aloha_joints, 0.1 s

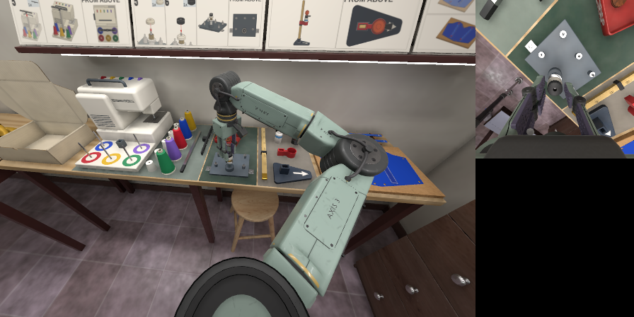R joints 45 100 -75 104 -76 102 -165, 695 65 105, 0 1 -100, 72 -69 0, 35. Torso joints 559. Camera 238 5 513, 72 4 -69, 6 -100 0
[0.793, 1.740, -1.304, 1.821, -1.334, 1.778, -2.874, 0.29, 0.559]

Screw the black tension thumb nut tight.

[0.793, 1.739, -1.304, 1.821, -1.337, 1.778, -2.883, 0.29, 0.559]
